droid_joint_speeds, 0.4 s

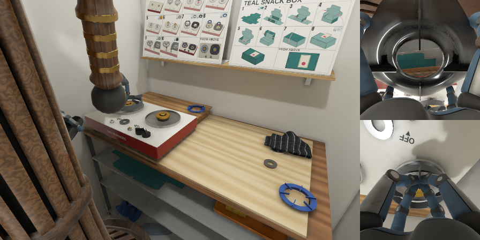R joints -57 7 32 102 -7 -101 -13, 557 -7 964, 14 0 -99, 80 59 11, 3, tips 0 -13 173, 9 0 177, 0 10 176, -10 -3 177. L joints -5 -49 -6 138 0 -80 -71, 220 166 944, 14 -10 -98, -17 98 -13, 195, tips 0 126 167, 127 0 167, 0 -127 167, -127 0 167. Torso joints 616. Base. Camera -374 -473 1362, 88 11 -47, 12 -99 -1

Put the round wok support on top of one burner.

[0.00, -0.02, -0.01, -0.07, 0.01, 0.08, 0.02, 1.00, 0.000, 0.000, 0.000, 0.000, 0.000, 0.000, 0.000, 0.000, 0.000, 0.000, 0.000, 0.000, 0.00, 0.00, 0.00, 0.00, 0.00, 0.00, 0.00, 0.00, 0.000, 0.000, 0.000, 0.000, 0.000, 0.000, 0.000, 0.000, 0.000, 0.000, 0.000, 0.000, 0.000, 0.000, 0.000, 0.000]
